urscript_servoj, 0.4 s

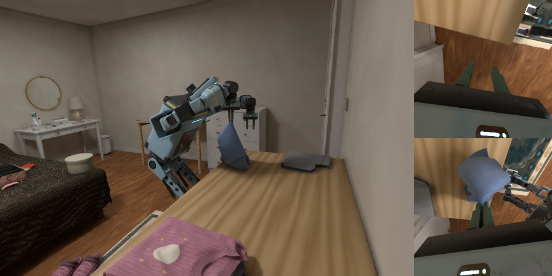R joints 144 37 -83 84 -65 108 -61, 523 -200 1096, -7 15 -99, -91 -41 0, 4. L joints 142 49 -100 100 -76 93 140, 523 267 959, 0 0 -100, -100 0 0, 40. Torso joints 334. Base. Camera 1000 -1531 1333, -43 87 -24, 90 43 -4
servoj([2.5199, 0.6532, -1.4432, 1.4591, -1.1266, 1.8779, -1.0562]) # right
rq_move(246) # right
servoj([2.4859, 0.8531, -1.7510, 1.7471, -1.3303, 1.6215, 2.4497]) # left
rq_move(162) # left
set_torso([0.334])
set_base([0.000, 0.000, 0.0000])

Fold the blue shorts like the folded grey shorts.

servoj([2.5191, 0.6427, -1.4393, 1.4565, -1.1229, 1.8751, -1.0517]) # right
rq_move(255) # right
servoj([2.4862, 0.8525, -1.7509, 1.7476, -1.3303, 1.6216, 2.4506]) # left
set_base([0.000, -0.004, 0.0001])
